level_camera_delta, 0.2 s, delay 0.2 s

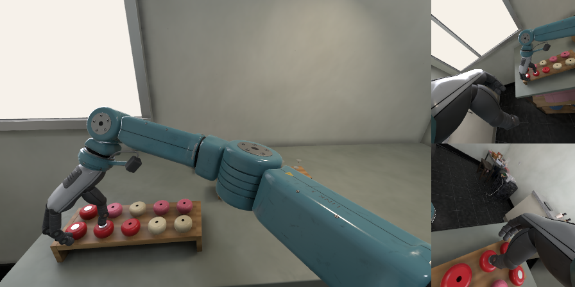R -271 335 313, 2 100 3, -77 4 -64, 45, tips 14 16 124, 24 77 125, 7 77 125. L -259 91 89, 0 100 0, 55 0 -83, 66, tips 15 -7 124, 21 -87 126, 4 -87 125. Base. Head -34 24. Camera 418, 0 41 91, 100 0 0

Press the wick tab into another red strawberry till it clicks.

R515446512497504503498t501501500i500500500m500499500 L499500501500500500500t499500500i500500500m500500500 B500500500
